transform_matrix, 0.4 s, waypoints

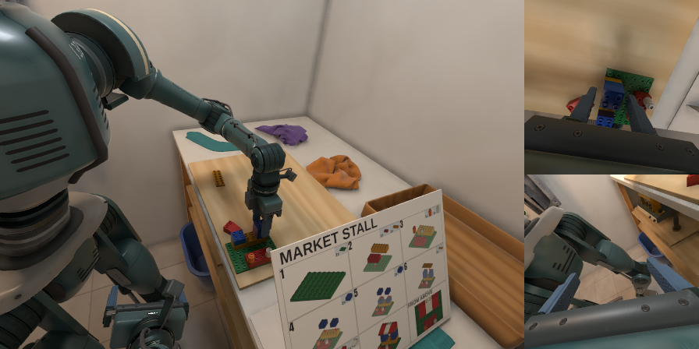R 191 -40 851, -48 77 -42, 87 36 -35, 110. L 409 165 875, 0 -1 -100, 48 -88 1, 49. Base. Camera 413 -305 1361, -2 82 -57, 99 8 8
right matrix: 0.117 0.867 -0.485 0.191 0.535 0.356 0.766 -0.040 0.836 -0.349 -0.422 0.851; gripper: 0.110
left matrix: 0.879 0.476 0.001 0.409 0.476 -0.879 -0.008 0.165 -0.002 0.007 -1.000 0.875; gripper: 0.049
base: 0.000 0.000 0.000

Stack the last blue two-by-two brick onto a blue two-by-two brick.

right matrix: 0.117 0.867 -0.485 0.191 0.536 0.356 0.766 -0.040 0.836 -0.349 -0.422 0.851
left matrix: 0.864 0.502 0.046 0.439 0.501 -0.865 0.032 0.171 0.056 -0.005 -0.998 0.906
